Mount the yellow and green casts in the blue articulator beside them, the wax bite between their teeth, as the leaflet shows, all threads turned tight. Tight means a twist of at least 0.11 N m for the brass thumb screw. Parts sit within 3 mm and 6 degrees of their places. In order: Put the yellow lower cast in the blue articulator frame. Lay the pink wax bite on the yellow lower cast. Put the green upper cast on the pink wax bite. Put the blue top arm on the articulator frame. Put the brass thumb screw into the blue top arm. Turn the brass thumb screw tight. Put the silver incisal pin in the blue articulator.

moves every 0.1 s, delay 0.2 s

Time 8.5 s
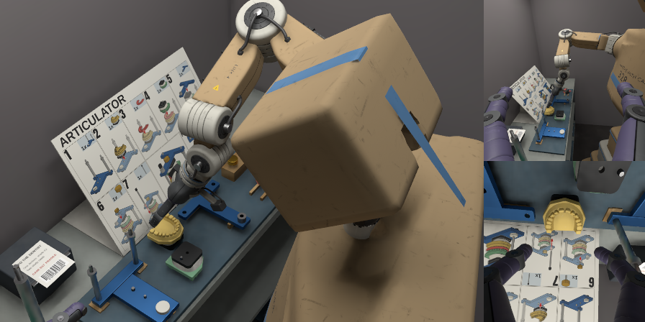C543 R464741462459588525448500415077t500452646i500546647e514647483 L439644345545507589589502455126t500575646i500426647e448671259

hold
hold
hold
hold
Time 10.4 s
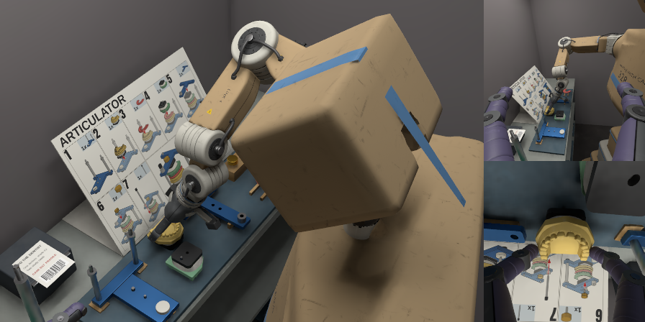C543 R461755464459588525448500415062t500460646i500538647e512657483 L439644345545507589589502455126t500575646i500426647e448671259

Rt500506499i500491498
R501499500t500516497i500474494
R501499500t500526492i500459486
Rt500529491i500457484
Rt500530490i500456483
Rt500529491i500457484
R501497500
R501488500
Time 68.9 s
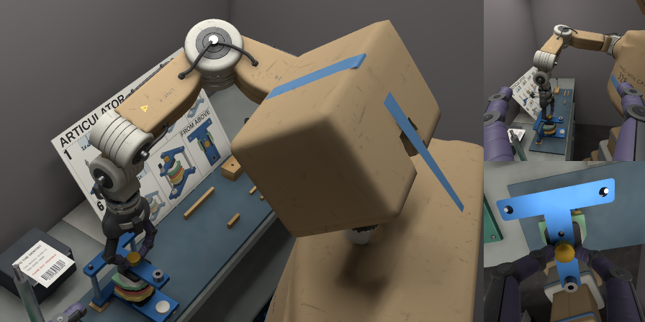C543 R451733424500600500581500559019t500482645i500518646e492639453 L439644345545507589589502455126t500575646i500426647e447672259

R502501501500558500500e499504500
R502501500500558500500e498502496
R502501500500558500500e499503499
R502501501500557499500e498502496
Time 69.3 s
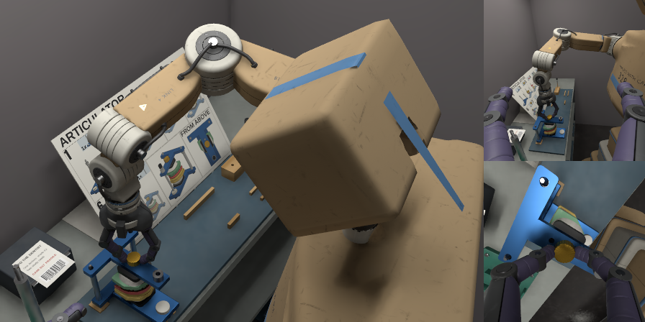C543 R451733424500600500598500480019t500482645i500518646e492642454 L439644345545507589589502455126t500575646i500426647e447672259

R502501501500558499500e498502496
R502501500500558500500e499501498
R502501500500558500500e499501498
R502501500499557500500
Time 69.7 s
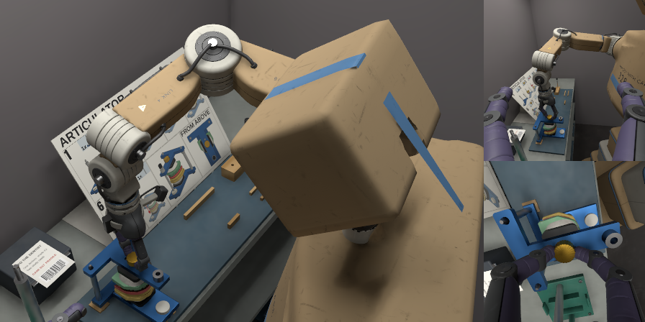C543 R451733424500600500551500414019t500482645i500518646e491642454 L439645345545507589589502455126t500575646i500426647e447672259

R502501500499557500500e499503499
R502501500500558499500e498501496
R502501500500558499500e498501496
R502501500500558500500e499501498
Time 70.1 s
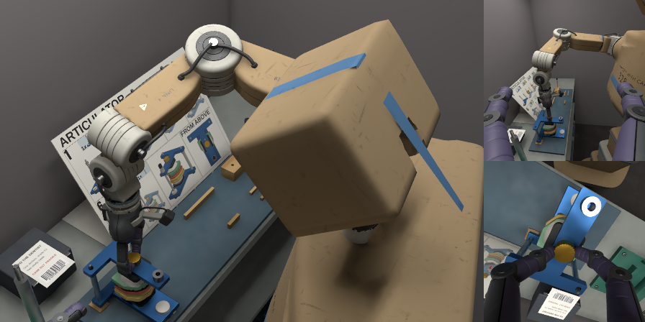C543 R451733424500600500472499404019t500482645i500518646e492643454 L439644345545507589589502455126t500575646i500426647e447672259

R502501501500558500500e499501498
R502501500499558500500e499503499
R501501500499558500500e499505500
R501501500500557500500
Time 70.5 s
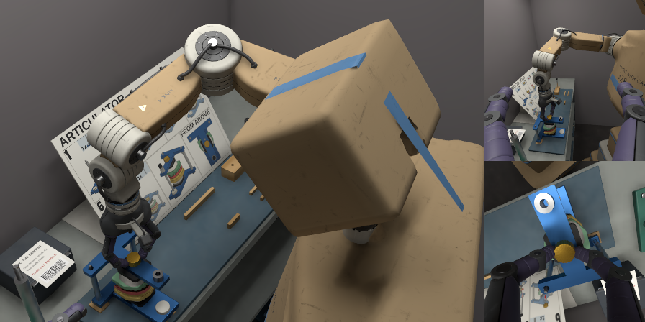C543 R451733424500600500410500457019t500482645i500518646e491642454 L439644345545507589589502455126t500575646i500426647e447672259

R502501500500555500500t500520492i500470486
R501500500500535500500t500507498i500489497
Rt500499500i500501500
R501499500500503500500t500497500i500503500
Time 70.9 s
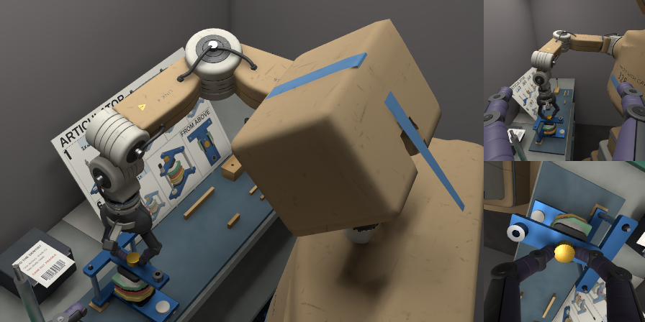C543 R451733424500600500405500532020t500482645i500518646e491645454 L439644345545507589589502455126t500575646i500426647e447672259

R502498500t500497500i500504500
hold
hold
Rt500499500i500502500
